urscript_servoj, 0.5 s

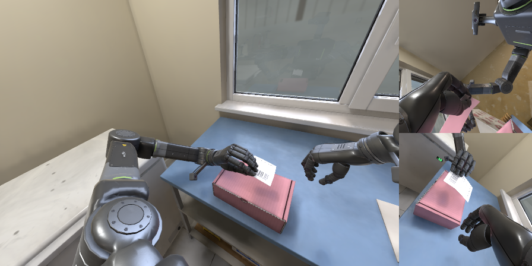R joints 82 0 -51 69 81 -87 -38, 522 110 143, 3 1 -100, -12 99 0, 10, tips 15 34 124, 21 60 126, 4 59 125, -13 60 122, -27 62 110. L joints 62 82 -84 106 27 74 36, 381 235 172, 29 -94 -18, 13 22 -97, 0, tips 15 -41 124, 21 -53 125, 4 -51 126, -12 -48 121, -28 -49 109. Torso joints 195. Base. Head 54 29. Camera 121 76 518, 44 71 -55, 80 -59 -12
servoj([1.4392, 0.0055, -0.8969, 1.1983, 1.4072, -1.5219, -0.6632]) # right
rq_move(228) # right
set_thumb([0.015, 0.034, 0.124]) # right
set_index([0.021, 0.060, 0.126]) # right
set_middle([0.004, 0.059, 0.125]) # right
set_ring([-0.013, 0.060, 0.122]) # right
set_little([-0.027, 0.062, 0.110]) # right
servoj([1.0796, 1.4369, -1.4575, 1.8467, 0.4775, 1.2951, 0.6307]) # left
rq_move(255) # left
set_thumb([0.015, -0.041, 0.124]) # left
set_index([0.021, -0.053, 0.125]) # left
set_middle([0.004, -0.051, 0.126]) # left
set_ring([-0.012, -0.048, 0.121]) # left
set_little([-0.028, -0.049, 0.109]) # left
set_torso([0.195])
set_base([0.000, 0.000, 0.0000])
set_head([0.9413, 0.5018])

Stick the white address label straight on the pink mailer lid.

servoj([1.4365, 0.0056, -0.8980, 1.1972, 1.4067, -1.5203, -0.6648]) # right
set_index([0.021, 0.059, 0.126]) # right
servoj([1.1235, 1.4111, -1.5623, 1.8000, 0.4194, 1.2908, 0.6568]) # left
rq_move(254) # left
set_thumb([0.014, -0.048, 0.122]) # left
set_index([0.021, -0.048, 0.123]) # left
set_middle([0.004, -0.048, 0.124]) # left
set_ring([-0.012, -0.047, 0.121]) # left
set_torso([0.196])
set_base([0.000, 0.000, 0.0003])
set_head([0.9398, 0.5020])
